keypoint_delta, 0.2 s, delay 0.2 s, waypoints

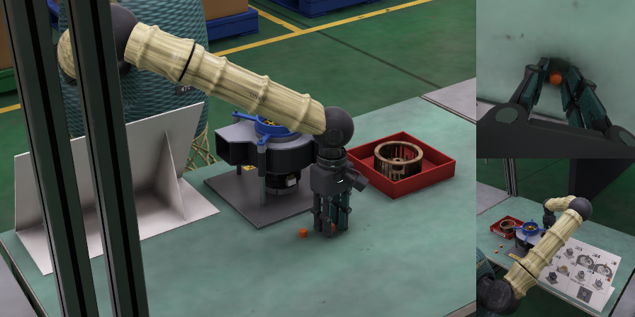R 161 966 1435, 0 100 0, -83 0 -56, 32. Base. Camera 987, -2 49 87, 100 4 0

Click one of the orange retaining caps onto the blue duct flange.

R501500500478501487518501514 B501500500
